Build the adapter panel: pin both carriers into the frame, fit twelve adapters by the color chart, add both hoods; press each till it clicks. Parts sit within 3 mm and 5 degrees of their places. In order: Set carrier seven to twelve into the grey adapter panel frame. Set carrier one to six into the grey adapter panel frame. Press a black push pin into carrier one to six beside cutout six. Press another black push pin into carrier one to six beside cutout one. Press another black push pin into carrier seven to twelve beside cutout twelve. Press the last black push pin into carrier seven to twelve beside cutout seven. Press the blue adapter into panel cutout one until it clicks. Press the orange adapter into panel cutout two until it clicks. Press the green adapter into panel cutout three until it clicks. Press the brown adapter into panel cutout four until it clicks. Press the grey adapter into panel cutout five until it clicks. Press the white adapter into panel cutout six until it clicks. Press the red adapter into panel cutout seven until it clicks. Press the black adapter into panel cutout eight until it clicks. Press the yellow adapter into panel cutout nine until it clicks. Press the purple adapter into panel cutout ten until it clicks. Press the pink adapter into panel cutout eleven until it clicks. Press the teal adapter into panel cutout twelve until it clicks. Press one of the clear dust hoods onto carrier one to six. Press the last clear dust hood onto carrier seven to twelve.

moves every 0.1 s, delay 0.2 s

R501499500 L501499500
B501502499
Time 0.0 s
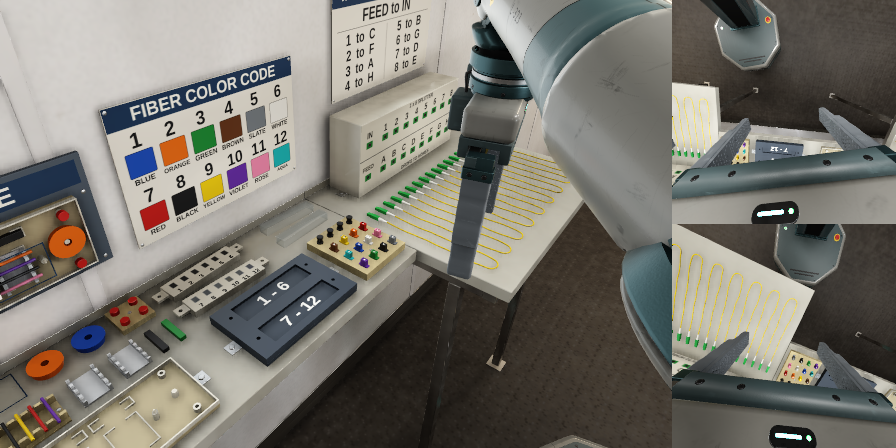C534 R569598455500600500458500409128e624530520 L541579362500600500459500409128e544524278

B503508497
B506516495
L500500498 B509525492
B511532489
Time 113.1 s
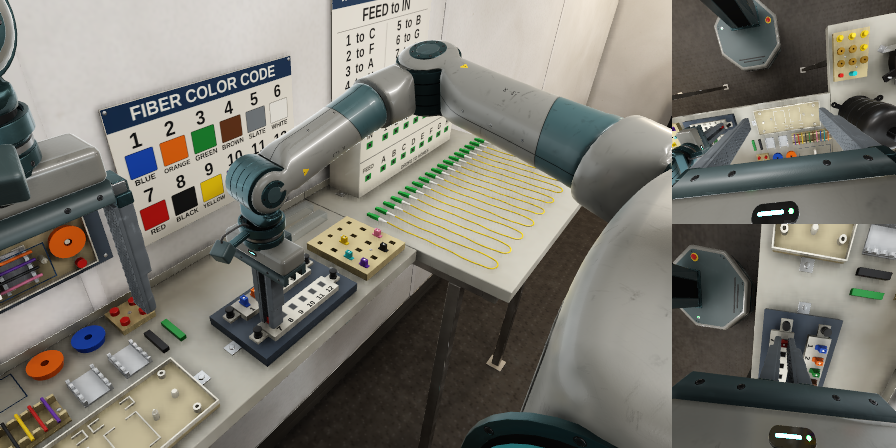C534 R474647394500600500423500564012e540557443 L444580320500600500435500424128e423525239

hold
hold
hold
hold
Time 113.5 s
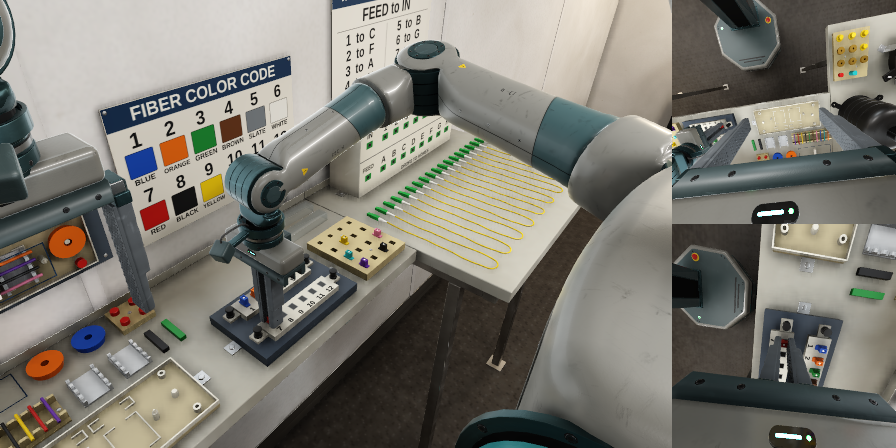C534 R474647393500600500423500564012e540557443 L444579320500600500435500424128e423525239

R502499500
hold
hold
R501499500
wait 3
R502499500
R502499500500500500516
hold
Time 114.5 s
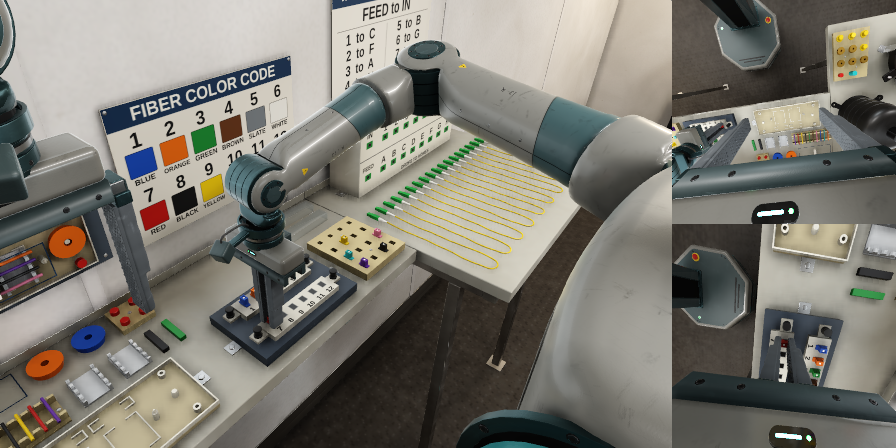C534 R474647393500600500423500563012e540557443 L444579320500600500435500424128e423524239

hold
R501494500
R501486500
R507481507
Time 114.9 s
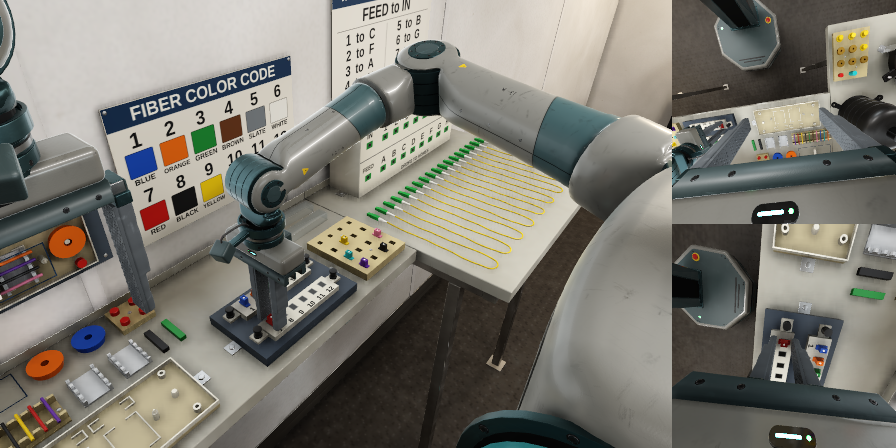C534 R474647393500600500423500563028e540557443 L444579320500600500435500424128e423524239

R519481518
R531486532
R541492541
R545497546e555499525
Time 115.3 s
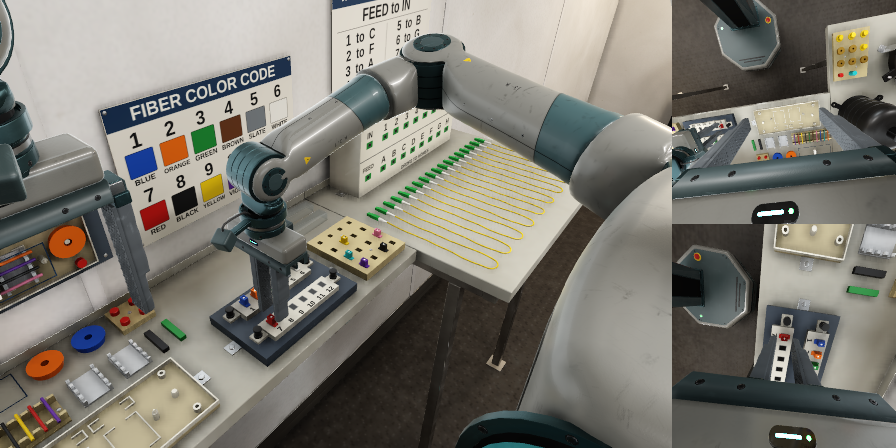C534 R477641397500600500423500563028e546553446 L444579320500600500435500424128e423524239

R547499547e556499522
R546499547e557499519
R547499547e560502517
R547499547e561501514
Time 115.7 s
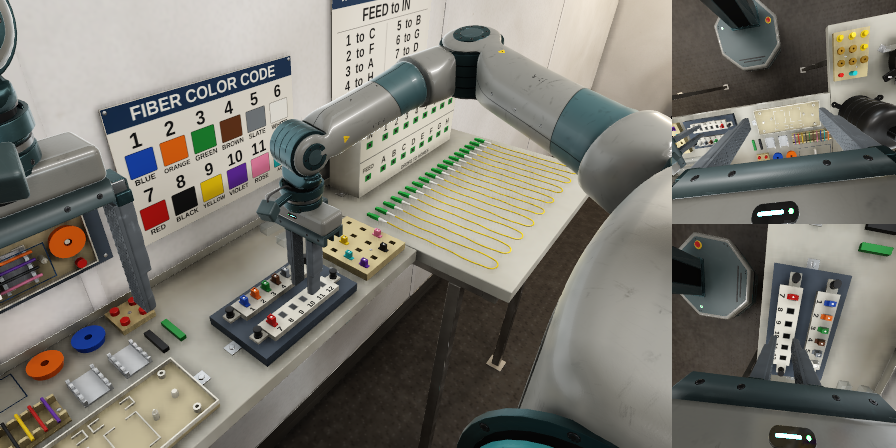C534 R492640413500600500423500563028e566553455 L444579320500600500435500424128e423524239

R547499547
R546499547
R546499547
R546500546
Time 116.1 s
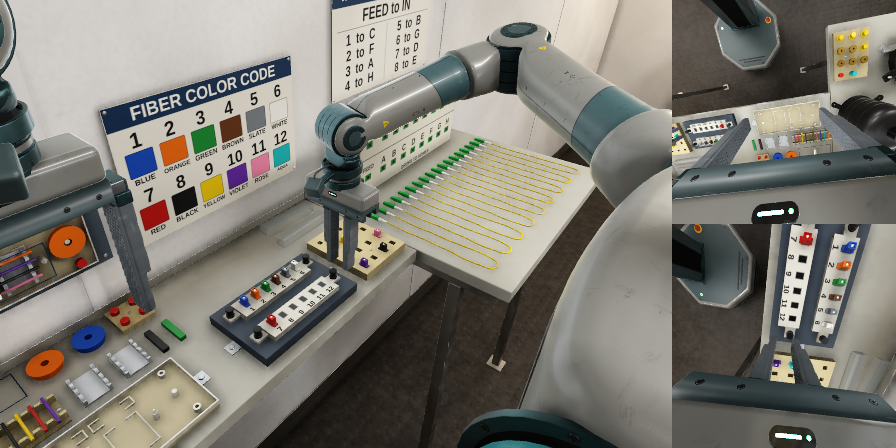C534 R505640427500600500423500563028e582553458 L444579320500600500435500424128e423525239

R545500546
R537506537e539504498
R524514524
R511516510
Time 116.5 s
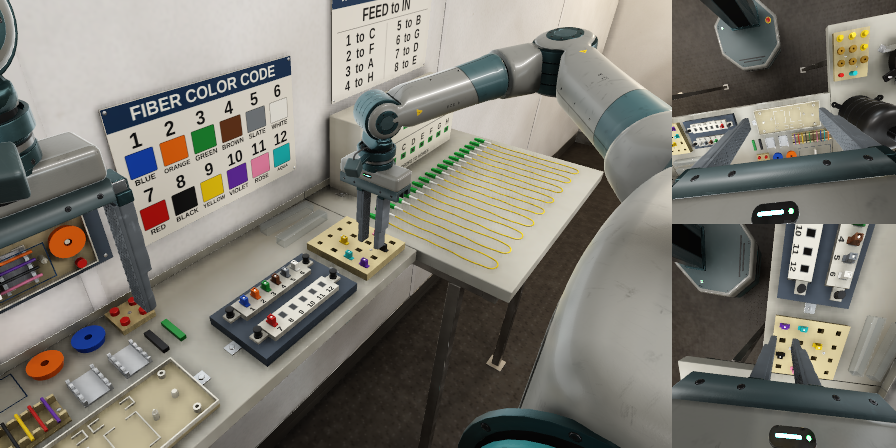C534 R521640443500600499423500563028e603555460 L444579320500600500435500424128e423525239

R503511503
hold
hold
hold
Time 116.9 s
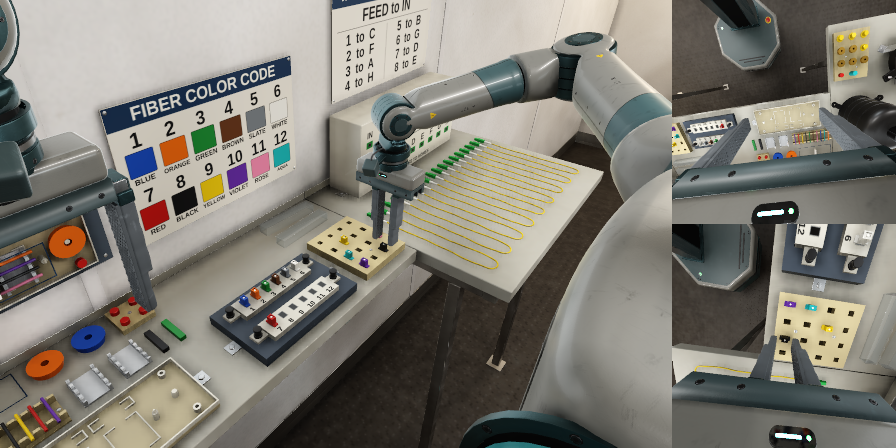C534 R527645450500600500423500563028e609557459 L444579320500600500435500424128e423525239

hold
hold
R500499498
hold
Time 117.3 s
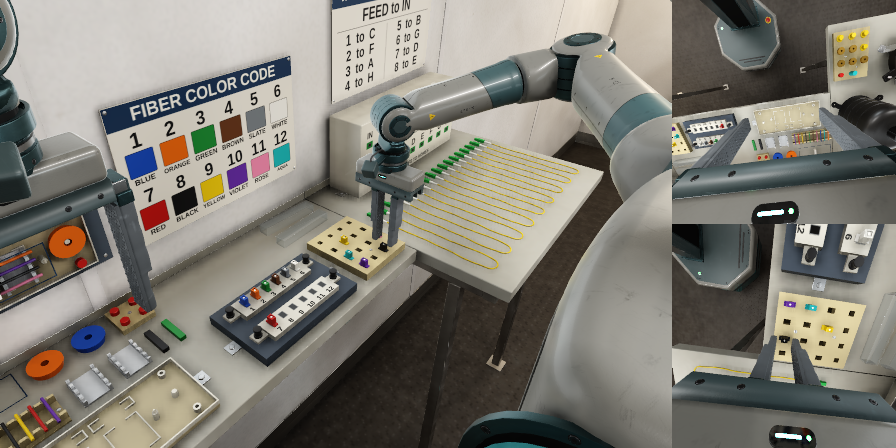C534 R527645450500600500423500563028e609557459 L444579320500600500435500424128e423525239

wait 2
R501500499
R500505499
R500510499
R500512499
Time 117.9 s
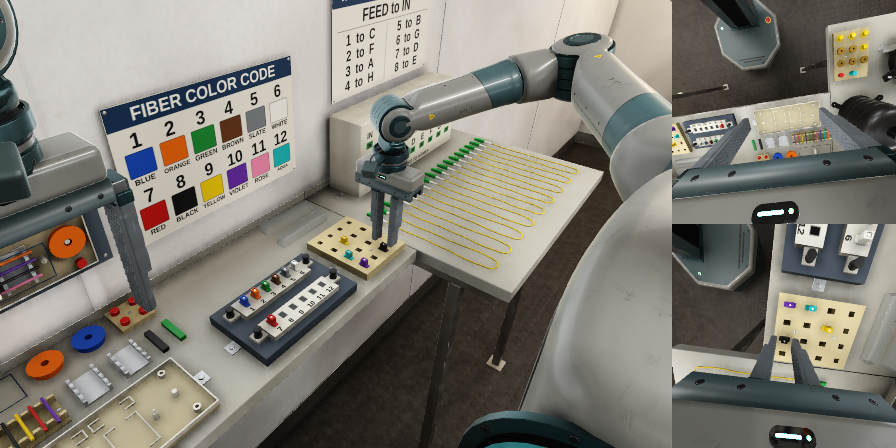C534 R527645450500600500423500563028e609557459 L444579320500600500435500424128e423525239

R501511500
R501507500
hold
hold
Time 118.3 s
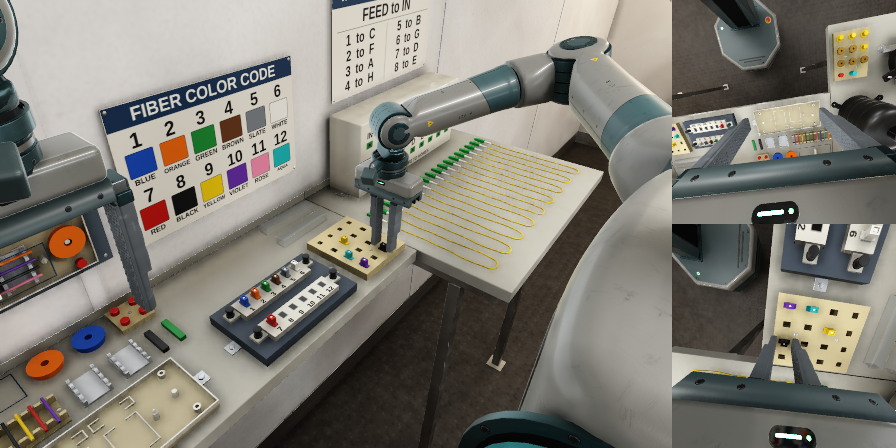C534 R526649450500600500423500563028e608559460 L444579320500600500435500424128e423525239

R501499499500500500473
hold
hold
hold
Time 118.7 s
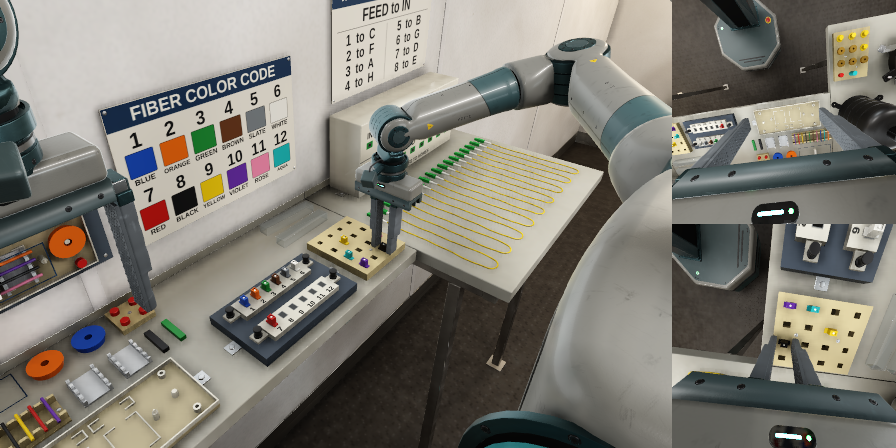C534 R526650450500600500423500563014e608559460 L444579320500600500435500424128e423525239

R501497499
R500487499
R498477497
R489472488
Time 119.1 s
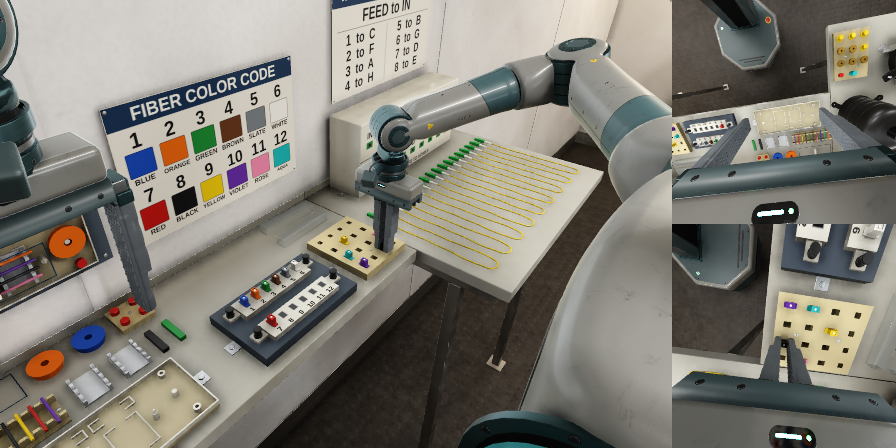C534 R527649450500600500423500563012e608559460 L444579320500600500435500424128e423525239

R478474475
R466482463e456487501
R458491455
R454497451
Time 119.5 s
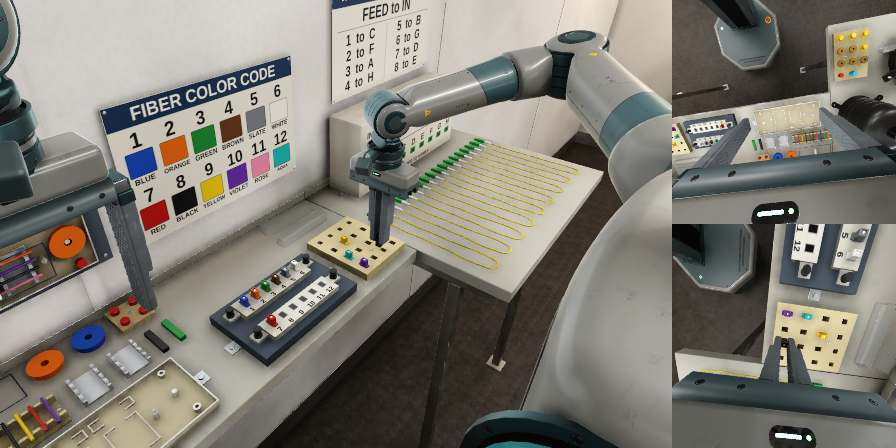C534 R520640443500600500423500563012e602555460 L444579320500600500435500424128e423525239

R453499449
R454499449500500501500
R454499450e436496488
R454499450
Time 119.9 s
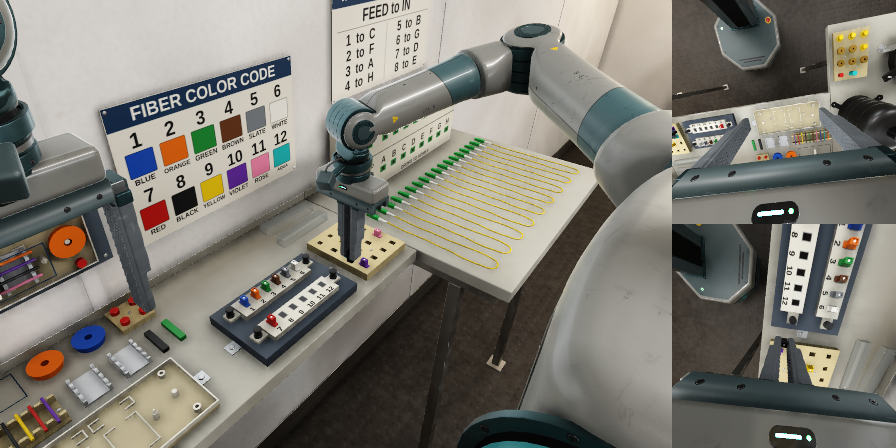C534 R506640429501600500423501563012e586553459 L444579320500600500435500424128e423525239

R454499451
R454499451
R456500453
R465504462
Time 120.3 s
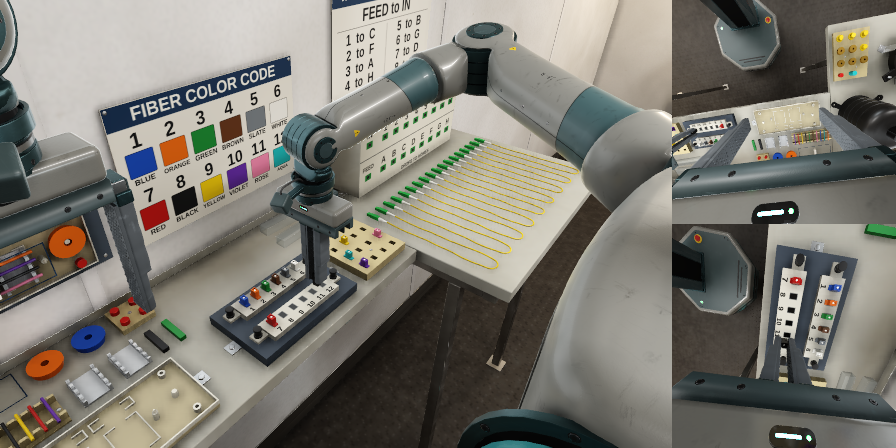C534 R488640409501600500423500563012e559552452 L444579320500600500435500424128e423524239

R476508473
R488507486
R497504494
hold
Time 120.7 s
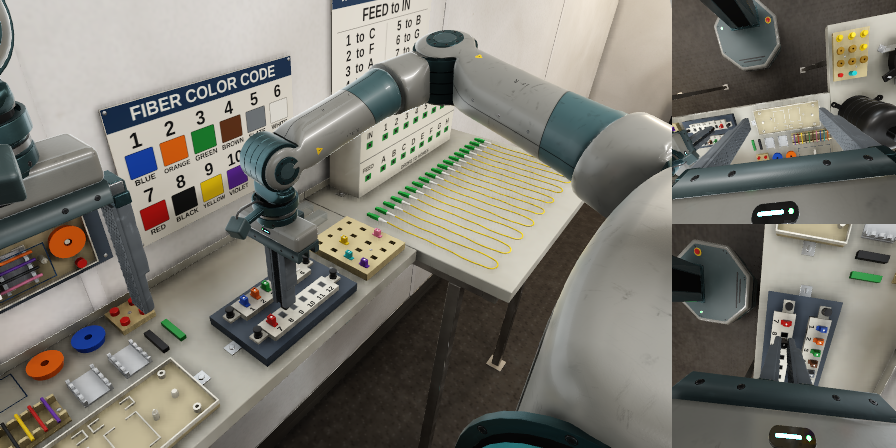C534 R478642398501600500423500563012e546555446 L444579320500600500435500424128e423524239

hold
hold
hold
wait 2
R502500501
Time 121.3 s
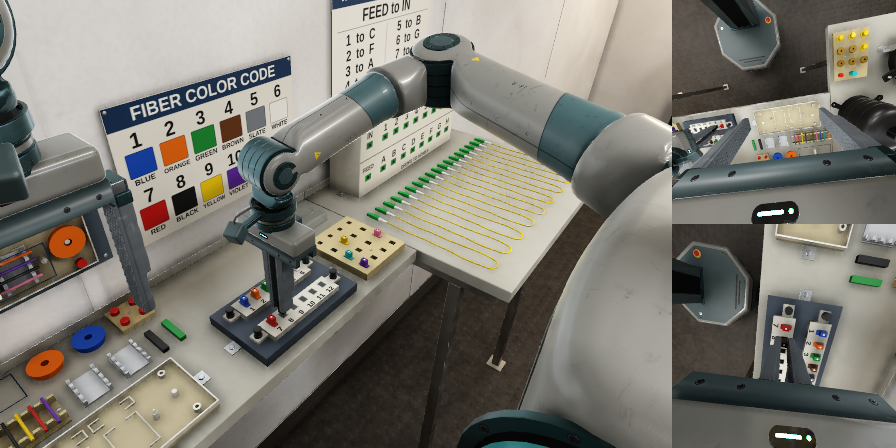C534 R478642398500600500423500563012e545555446 L444579320500600500435500424128e423524239

hold
hold
hold
R501501500
R502504500e498501499
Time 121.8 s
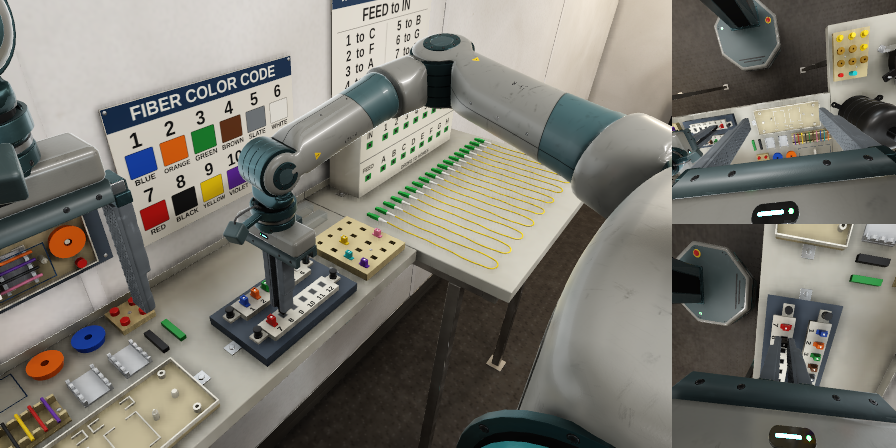C534 R478642398500600500423500563012e546555446 L444579320500600500435500424128e423524239

R502508500
R502512500
R501516500
R501519500
